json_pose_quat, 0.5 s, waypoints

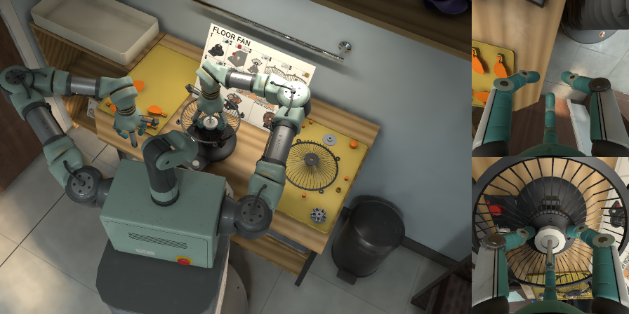R 485 -14 901, 0 0 -100, 60 -80 0, 57, tips 0 -36 146, 32 18 146, -32 18 146. L 357 226 910, 0 0 -100, -89 -45 0, 41, tips 0 28 147, 25 -14 146, -24 -14 146. Base. Camera -461 -213 2167, 54 6 -84, 18 -98 5
{"right": {"position": [0.485, -0.014, 0.901], "rotation": [0.000, 0.949, 0.315, -0.001], "gripper": 0.057, "thumb": [0.000, -0.036, 0.146], "index": [0.032, 0.018, 0.146], "middle": [-0.032, 0.018, 0.146]}, "left": {"position": [0.357, 0.226, 0.910], "rotation": [0.001, 0.851, -0.525, 0.001], "gripper": 0.041, "thumb": [0.000, 0.028, 0.147], "index": [0.025, -0.014, 0.146], "middle": [-0.024, -0.014, 0.146]}, "base": [0.000, 0.000, 0.000]}

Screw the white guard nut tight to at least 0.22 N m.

{"right": {"position": [0.484, -0.014, 0.901], "rotation": [0.000, 0.650, 0.760, -0.001], "gripper": 0.048, "thumb": [0.000, -0.031, 0.146], "index": [0.027, 0.015, 0.146], "middle": [-0.027, 0.016, 0.146]}, "left": {"gripper": 0.040}}
